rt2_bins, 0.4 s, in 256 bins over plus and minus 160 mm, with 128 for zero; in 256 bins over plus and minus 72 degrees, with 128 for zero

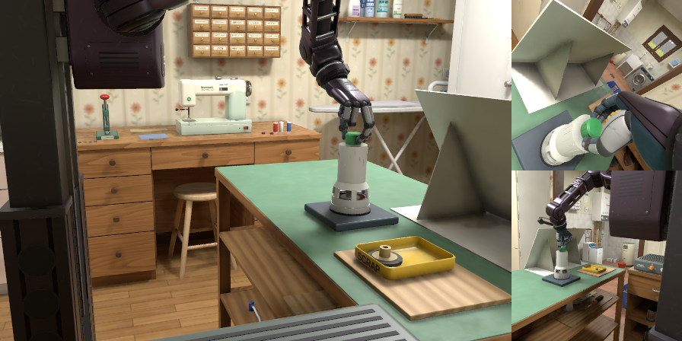R 497 -69 176, 0 -1 -100, 44 -90 1, 30, tips 13 18 104, 20 60 105, 5 60 105, -8 36 47, -18 35 43. Base. Camera 93 -977 334, 21 95 -23, 98 -21 0

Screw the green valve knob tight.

0 128 128 128 129 129 210 148 128 128 128 128 129 128 128 129 128 128 127 131 128 127 130 128 128 128
